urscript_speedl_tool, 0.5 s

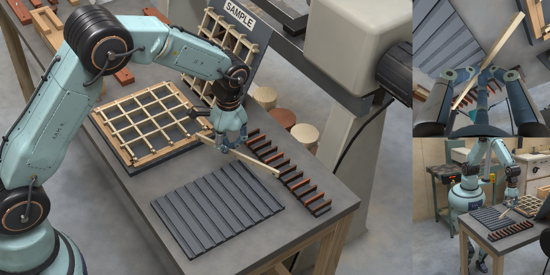R 49 995 954, 1 100 0, 54 0 84, 2, tips 0 -11 146, 5 6 144, -5 6 143. Base. Camera 1092, 0 71 70, 100 1 0

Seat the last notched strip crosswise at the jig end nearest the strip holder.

speedl(in_tool([0.126, -0.025, 0.000, 0.00, 0.01, -0.75]), a=5)
rq_move(213)
set_thumb([0.000, 0.000, 0.000])
set_index([0.000, 0.000, 0.000])
set_middle([0.000, 0.000, 0.000])
set_base([0.000, 0.000, 0.000])
